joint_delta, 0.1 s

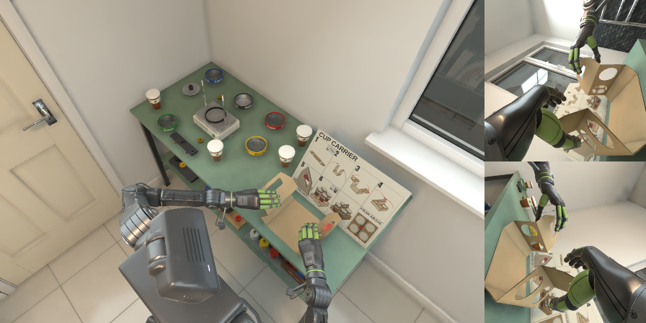R joints 2 35 -22 119 57 -21 -61, 475 -100 143, 80 24 -55, 15 81 56, 80, tips 15 0 124, 21 94 125, 4 94 125, -12 95 122, -27 96 107. L joints 14 52 -44 114 40 6 -28, 477 112 141, 81 -34 -48, -9 74 -67, 80, tips 15 1 125, 21 -94 125, 4 -95 125, -12 -94 122, -27 -94 108. Torso joints 433. Base. Camera -12 -273 1266, 40 43 -81, 71 -70 -3

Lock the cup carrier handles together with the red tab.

R456501526543481489509501t500500500i500500500m500500499r500499499l500499500 L442509544541499490485500t500500500i500500500m500501501r500500500l500498499 B500500500
